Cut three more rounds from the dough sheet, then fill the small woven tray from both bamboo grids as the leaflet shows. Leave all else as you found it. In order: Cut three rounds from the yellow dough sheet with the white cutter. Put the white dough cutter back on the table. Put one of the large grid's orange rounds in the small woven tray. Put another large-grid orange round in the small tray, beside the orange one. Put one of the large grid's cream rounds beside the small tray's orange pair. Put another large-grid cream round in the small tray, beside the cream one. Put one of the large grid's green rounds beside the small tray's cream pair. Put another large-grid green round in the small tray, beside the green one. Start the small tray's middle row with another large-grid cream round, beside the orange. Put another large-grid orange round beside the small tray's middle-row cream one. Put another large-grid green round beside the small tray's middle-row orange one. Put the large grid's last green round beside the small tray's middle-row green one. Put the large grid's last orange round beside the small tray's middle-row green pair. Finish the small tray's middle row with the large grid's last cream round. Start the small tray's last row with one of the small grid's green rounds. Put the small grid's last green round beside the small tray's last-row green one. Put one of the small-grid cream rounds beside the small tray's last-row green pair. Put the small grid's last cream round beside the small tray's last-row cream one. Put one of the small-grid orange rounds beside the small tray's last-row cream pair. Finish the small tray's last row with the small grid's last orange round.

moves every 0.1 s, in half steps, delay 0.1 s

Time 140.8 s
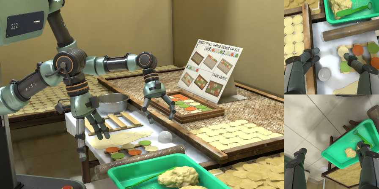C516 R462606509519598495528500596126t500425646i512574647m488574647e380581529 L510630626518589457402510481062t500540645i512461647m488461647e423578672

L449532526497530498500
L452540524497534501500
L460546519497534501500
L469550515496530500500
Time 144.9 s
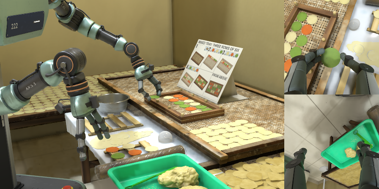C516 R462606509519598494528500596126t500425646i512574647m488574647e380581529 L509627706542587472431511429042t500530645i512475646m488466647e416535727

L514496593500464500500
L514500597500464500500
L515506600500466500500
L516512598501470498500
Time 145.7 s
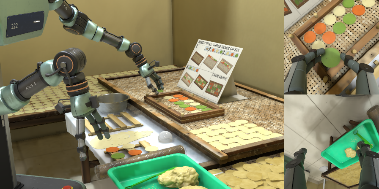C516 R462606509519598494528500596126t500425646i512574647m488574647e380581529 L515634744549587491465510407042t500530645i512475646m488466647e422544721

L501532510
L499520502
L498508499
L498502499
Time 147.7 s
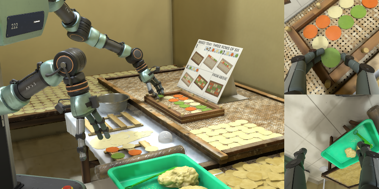C516 R462606509519598494528500596126t500425646i512574647m488574647e380581529 L515639745549587492467510406047t500533646i512473646m488465647e425549717

Lt500504500i500493501
hold
Li500495500m500495499
hold
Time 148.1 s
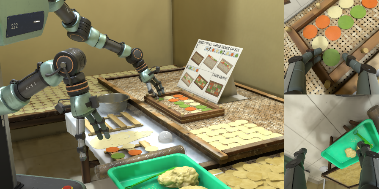C516 R462606509519598494528500596126t500425646i512574647m488574647e380581529 L515639745549587492467510406054t500536646i512466647m488464647e425549717

Lm500495499
L497490501i500499500
L497484501m500496500
L500482500m500499500
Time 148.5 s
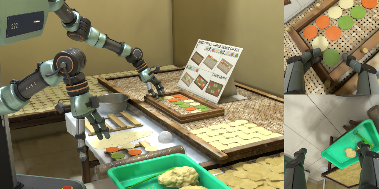C516 R462606509519598494528500596126t500425646i512574647m488574647e380581529 L515638745549587492467510406057t500536646i512465646m488459646e424548718

L499486497m500504500
L499490497m500505500
Lm500505500
hold
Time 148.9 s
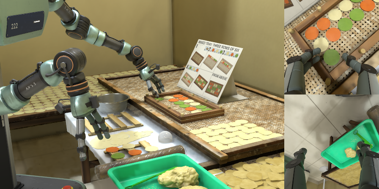C516 R462606509519598494528500596126t500425646i512574647m488574647e380581529 L515636745549587492467510406055t500536646i512464646m488463646e424546719

L498498499
L498496499t500504500i500496500m500497500
L497484496
L496472491
L491468472501504498500
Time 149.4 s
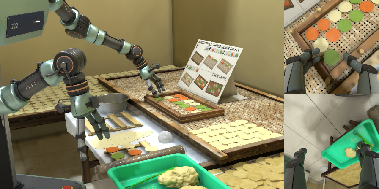C516 R462606509519598494528500596126t500425646i512574647m488574647e380581529 L515634744550587492467511406061t500540646i512461646m488461646e422544721

L481470448500510500500
L472476423500516500500
L469486407500522500500
L466492396498526499500
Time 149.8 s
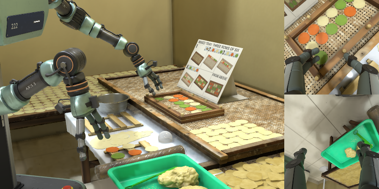C516 R462606509519598494528500596126t500425646i512574647m488574647e380581529 L510629729549586487457511411062t500540646i512461646m488461646e417533728

L466496396498528499500
L466500396499530497500
L466502396497534496500
L465502395497536498500
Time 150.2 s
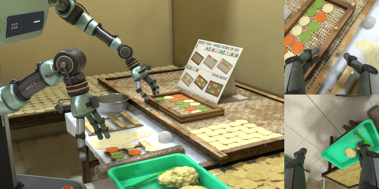C516 R462606509519598494528500596126t500425646i512574647m488574647e380581529 L503630706546585476438512422062t500540646i512461646m488461646e414530729

L466504396498536499500
L467504399498536499500
L467506399498538499500
L467506399498538499500
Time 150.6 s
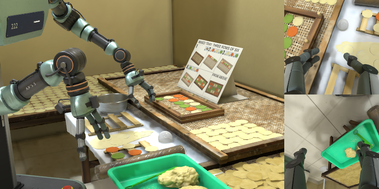C516 R462606509519598494528500596126t500425646i512574647m488574647e380581529 L496631684539585464420512442062t500540646i512461646m488461646e409539726

L469508400498540499500
L468510402498540499500
L469510405498538499500
L467510399497538501500
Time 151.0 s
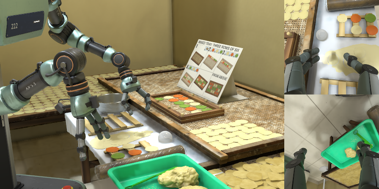C516 R462606509519598494528500596126t500425646i512574647m488574647e380581529 L489634663527584453406512467062t500540646i512461646m488461646e404554716

L467512399497536501500
L468514397497536498500
L468514397498536499500
L466516396497536501500
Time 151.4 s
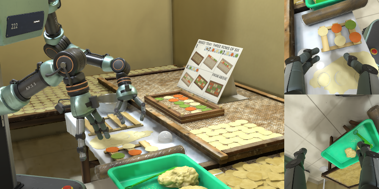C516 R462606509519598494528500596126t500425646i512574647m488574647e380581529 L482637641514583446401512493062t500540646i512461646m488461646e401569698

L466518396497534501500
L468520397498530499500
L469522400500528500500
L470526410499524502500
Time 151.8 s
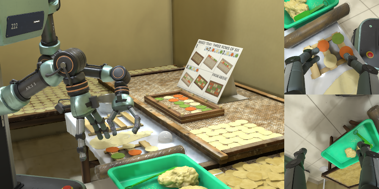C516 R462606509519598494528500596126t500425646i512574647m488574647e380581529 L475642619501582443402512516062t500540646i512461646m488461646e399579674

L472530418499520502500
L480532438500512500500
L488532456498508499500
L492528477
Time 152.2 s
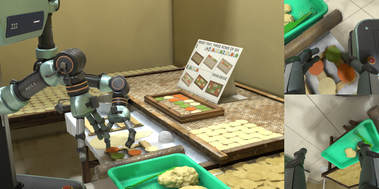C516 R462606509519598494528500596126t500425646i512574647m488574647e380581529 L470649604495582443404512527062t500540646i512461646m488461646e399582659

L497520494
L499512502
hold
hold
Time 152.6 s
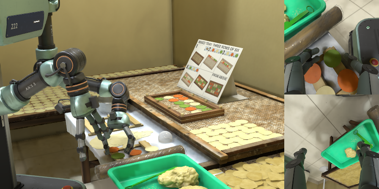C516 R462606509519598494528500596126t500425646i512574647m488574647e380581529 L470652603494582443404512527062t500540646i512461646m488461646e400582658

hold
hold
hold
L499500502
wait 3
L500512500t500492500i500508500m500508500
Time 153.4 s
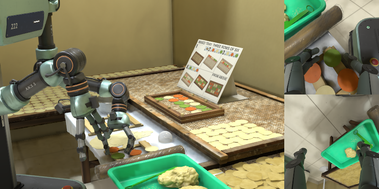C516 R462606509519598494528500596126t500425646i512574647m488574647e380581529 L470652604494582443404512527062t500540646i512461646m488461646e400582658

L497522501t500498500i500502500m500502500
L497516501t500494499i500504500m500504500
L499506502t500495500i500505500m500505500
L500500500i500505500m500505500
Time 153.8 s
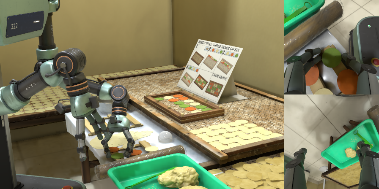C516 R462606509519598494528500596126t500425646i512574647m488574647e380581529 L470656604494582443404512527051t500534645i512465646m488466646e401582658

Lt500496500i500505500m500505500
Lt500499500i500500501m500501500
L499496502t500496499i500502500m500503500
L499484502t500493498i500503499m500505499
L501470503
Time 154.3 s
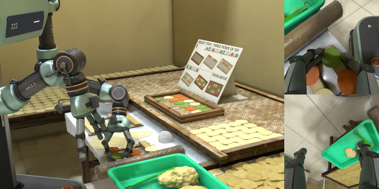C516 R462606509519598494528500596126t500425646i512574647m488574647e380581529 L470655604494582443404512527047t500532645i512469647m488467647e400582658

L504452514500494500500t500493499i500504499m500507499
L509438528500488500500m500508499
L519434552500480500500t500495500
L527440575500474500500m500509499
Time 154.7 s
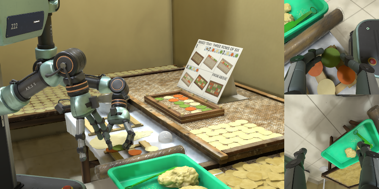C516 R462606509519598495528500596126t500425646i512574647m488574647e380581529 L471645608498582443403512521043t500530645i512473646m488466647e398581665

L533450589500470500500
L535458593500468500500t500494499i500501500m500509499
L534464595500466500500
L535470593498464499500
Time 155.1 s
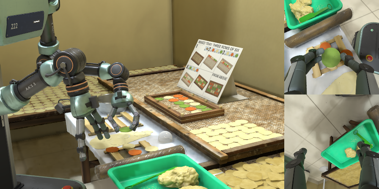C516 R462606509519598494528500596126t500425646i512574647m488574647e380581529 L479634627511582444401512498043t500531646i512474646m488467647e399574689

L534476590498462499500
L532478587500462500500
L532480587500462500500
L531482584501462498500
